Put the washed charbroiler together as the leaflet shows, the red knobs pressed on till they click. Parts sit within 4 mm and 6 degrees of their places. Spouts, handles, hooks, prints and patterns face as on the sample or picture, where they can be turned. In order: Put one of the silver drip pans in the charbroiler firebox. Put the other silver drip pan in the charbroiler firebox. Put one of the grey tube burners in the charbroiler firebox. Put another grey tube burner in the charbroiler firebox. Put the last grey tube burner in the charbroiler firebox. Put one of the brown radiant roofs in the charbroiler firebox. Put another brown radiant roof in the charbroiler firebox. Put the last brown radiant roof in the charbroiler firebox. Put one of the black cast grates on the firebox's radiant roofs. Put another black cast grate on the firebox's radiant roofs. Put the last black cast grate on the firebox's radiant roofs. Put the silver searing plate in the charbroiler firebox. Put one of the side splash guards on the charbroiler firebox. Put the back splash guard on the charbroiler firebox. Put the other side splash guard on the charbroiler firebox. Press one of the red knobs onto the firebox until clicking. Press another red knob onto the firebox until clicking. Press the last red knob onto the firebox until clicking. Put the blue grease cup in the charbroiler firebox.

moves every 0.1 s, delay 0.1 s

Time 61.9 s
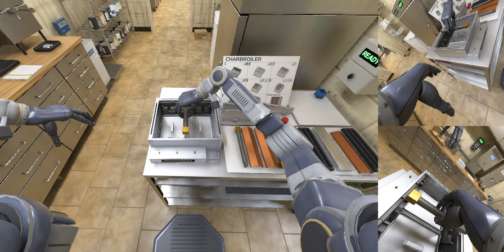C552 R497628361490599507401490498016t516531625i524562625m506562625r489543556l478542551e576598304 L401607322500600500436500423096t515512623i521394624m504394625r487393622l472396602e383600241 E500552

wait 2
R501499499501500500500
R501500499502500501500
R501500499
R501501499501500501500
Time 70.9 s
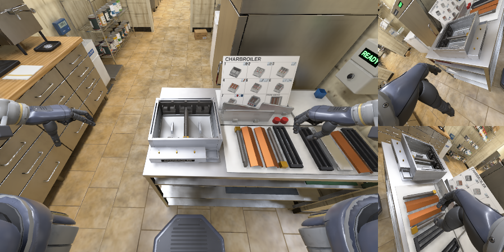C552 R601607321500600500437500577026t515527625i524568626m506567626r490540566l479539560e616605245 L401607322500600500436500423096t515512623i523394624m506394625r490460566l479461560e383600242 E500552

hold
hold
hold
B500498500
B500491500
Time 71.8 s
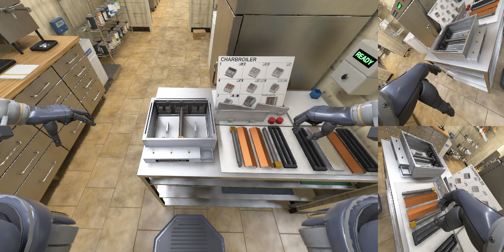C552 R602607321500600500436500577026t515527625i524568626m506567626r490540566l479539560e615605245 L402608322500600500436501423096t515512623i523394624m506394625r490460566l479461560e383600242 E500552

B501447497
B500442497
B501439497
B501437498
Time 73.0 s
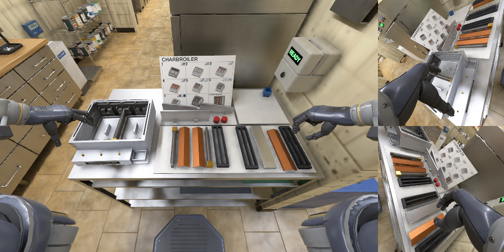C552 R601607321499600500437500577026t515527625i524568626m506567626r490540566l479539560e612605245 L401607322500600500436500423096t515512623i523394624m506394625r490460566l479461560e380600241 E500552

B500483499
hold
hold
hold
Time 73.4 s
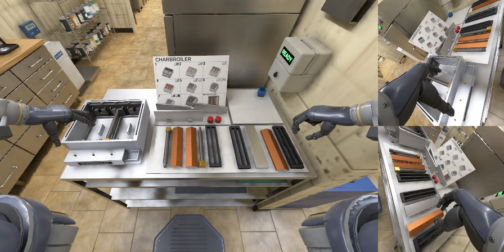C552 R600607321500600500436500577026t515527625i524568626m506567626r490540566l479539560e614605245 L400607322500600500436500423096t515512623i523394624m506394625r490460566l479461560e382600241 E500552

hold
hold
hold
hold
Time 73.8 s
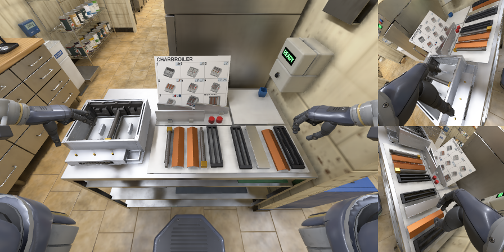C552 R601607321500600500436500577026t515527625i524568626m506567626r490540566l479539560e616605245 L401607322500600500436500423096t515512623i523394624m506394625r490460566l479461560e383600242 E500552

hold
hold
L502500499500501500500t500497501i500506501m500503500
L508500500500502500500t500489501i500515501m500512500
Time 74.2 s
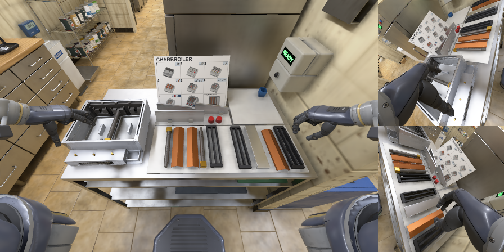C552 R601607321500600500437500577026t515527625i524568626m506567626r490540566l479539560e616605245 L401607322500600500436500424096t515512623i523395624m506394625r490460566l479461560e383600242 E500552

L522499502501504499500t500488501i501514501m500512500
L536499503502507499500t500488500i501511500m500512500
L548499505502510498500t500489500i500511500m500512500e503504516
L557500506502513497500t500487500i500511500m500512500e503503521
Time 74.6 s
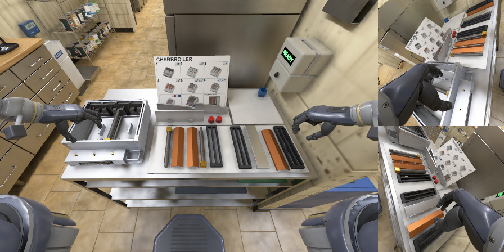C552 R601607321500600500436500577026t515527625i524568626m506567626r490540566l479539560e616605245 L413607324501600502429502429072t515498624i524412626m506409625r490460566l479461560e384601244 E500552

L561500506502513497500t500487500i500511500m500512500e505503526
L562499507502513497500t500489500i500512500m500512500e507503530
L561499507502513497500t500490500i500511500m500512500e508501533
L561501507502513497500t500491500i500506500m500507500e510500536
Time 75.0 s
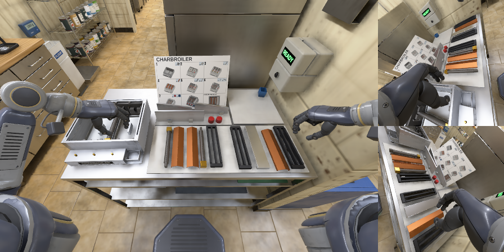C552 R601607321500600500436500577026t515527625i524568626m506567626r490540566l479539560e616605245 L440607327506600504417507445042t515483624i524428626m506425625r490460566l479461560e386602255 E500552

L561503507502513497500t500492500i500504500m500505500e514501537
L561508507502513497500t500497500m500504500e518503536
L561520507501513497500t500497499i500503499m500502499e522509531
L561532507501513496500t501487497i499507498m500507498r500499498l500500498e527514526
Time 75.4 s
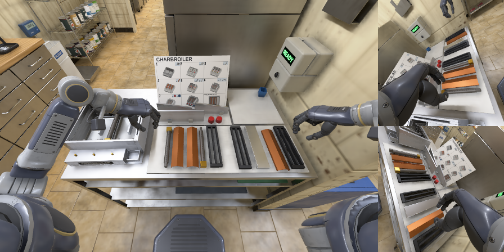C552 R601607321500600500436500577026t515527625i524568626m506567626r490540566l479539560e615605245 L467610331510599504408511463027t515475624i524433626m506432625r490460566l479461560e391603272 E500552

L560543507502513496500t500499500i500499500m500501500r500499500l500501500e531519521
L560550507502513496500m500499501r500500501l500500501e534520518
L560553507501513496500l500500501e537517519
L558552507501513497500i500499500e538513519
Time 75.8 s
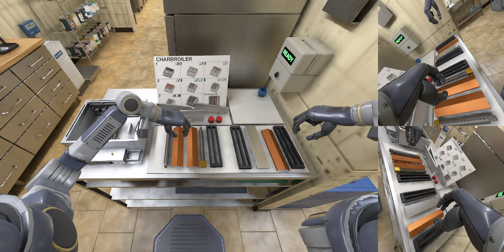C552 R601607321500600500436500577026t515527625i524568626m506567626r490540566l479539560e615605245 L495629334516599502403517483024t515472624i524433625m506434625r490460566l479461560e404609282 E500552

L550546506501511497500e535510517
L539537505501508497500e530507513
L523523503501505498500
L510511501
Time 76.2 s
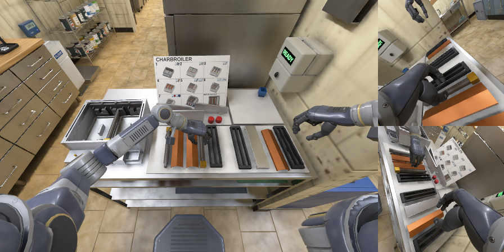C552 R601607321500600500437500577026t515527625i524568626m506567626r490540566l479539560e615605244 L515647336520598499402520498025t515473624i524433625m506433625r490460566l478461560e419613290 E500552

L502504501501501499500
hold
hold
L499499499
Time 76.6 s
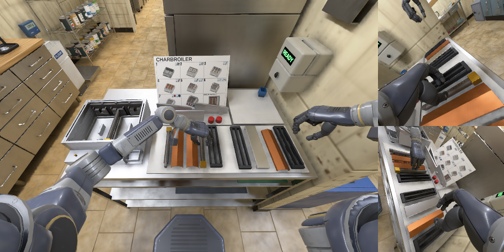C552 R601607321500600500437500577026t515527625i524568626m506567626r490540566l479539560e615605245 L517649337521598500402521500025t515473624i524433625m506433625r490460566l478461560e422614291 E500552

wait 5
L498500499
hold
hold
hold
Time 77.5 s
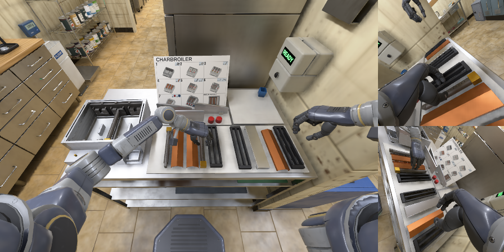C552 R601607321500600500436500577026t515527625i524568626m506567626r490540566l479539560e615605245 L517649337521598500402521500025t515473624i524433625m506433625r490460566l478461560e422614291 E500552

L503500499500499498500
L509502499500499496500
L515504498500500493500
L519505498501500492500
L516504499501500493500
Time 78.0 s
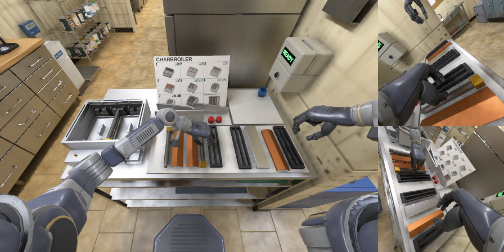C552 R601607321500600500436500577026t515527625i524568626m506567626r490540566l479539560e615605245 L521650336527596500404527499025t515473624i524433625m506433625r490460566l478461560e424616290 E500552

L511504499500500495500
L505507499500500497500
L501512498
L500511498
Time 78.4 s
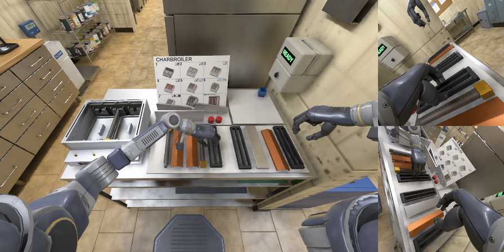C552 R601607321500600500437500577026t515527625i524568626m506567626r490540566l479539560e615605245 L527653337534594500406534500025t515473624i524433625m506433625r490460566l478461560e428619288 E500552

L499508499
L499504499
L500501499
L504500499
